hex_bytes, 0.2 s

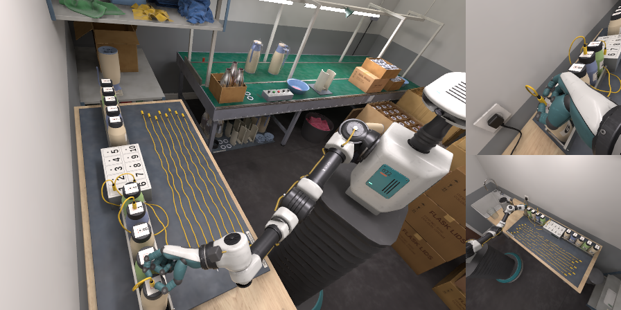R -64 655 191, -56 51 -65, -77 -2 64, 8, tips 17 31 107, 19 62 107, 6 44 65, -10 43 57, -22 41 51. Base. Camera 870, 15 68 71, 98 -21 0

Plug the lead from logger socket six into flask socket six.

8027F78278087AB839E8980080D7FC7F980280C8008008298017F08108007FF814800800800
